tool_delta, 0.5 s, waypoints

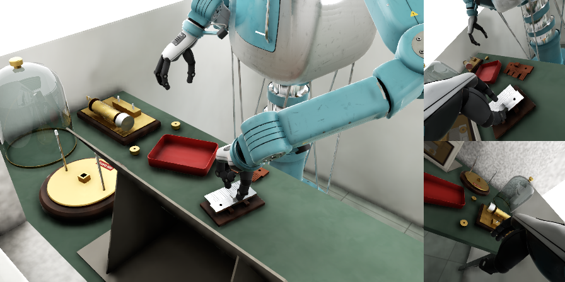R -102 522 1046, 0 100 0, -89 0 -46, 55, tips 15 12 124, 21 82 126, 4 82 125. L 39 563 635, 0 100 1, 53 1 -85, 14, tips 15 -26 124, 15 -68 126, 7 -43 74. Base. Camera 617, -1 57 82, 100 1 0

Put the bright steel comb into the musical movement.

R500500500500500500501t500499500i500501500m500500500 L503501512499500500493t500496500i500506500m500500500 B500500500
